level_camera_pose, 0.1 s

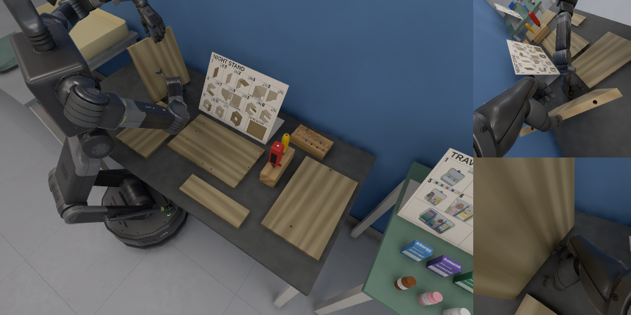R -360 1031 1130, -52 85 12, 43 14 89, 33, tips 15 14 124, 15 81 125, 6 43 74, -10 40 66, -22 39 60. L -401 740 1203, -12 99 11, -76 -16 62, 38, tips 15 -21 125, 21 -75 126, 4 -74 125, -12 -75 122, -28 -77 109. Base. Camera 1050, 0 83 56, 100 0 0
R410758532448585512543514589033t500500500i500500500m500500500r500500500l500500500 L400685551488599511424484562038t500500500i500500500m500500500r500500500l500500500 B500500500

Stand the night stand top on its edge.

R409756533447584513543513590028i503490499 L400687550489599509424486563018t504483497
